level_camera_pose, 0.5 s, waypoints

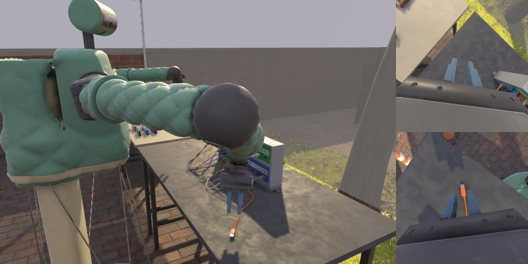R 115 507 784, -14 86 -50, -96 0 27, 24. L -85 274 1695, 30 87 40, 80 0 -60, 24. Base. Camera 590, 0 28 96, 100 2 0
R529627446486586450404500527024 L479568674530587540580500440024 B500500500

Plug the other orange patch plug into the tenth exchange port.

R527634442481586452407500536024 L479569674530587540580500440024
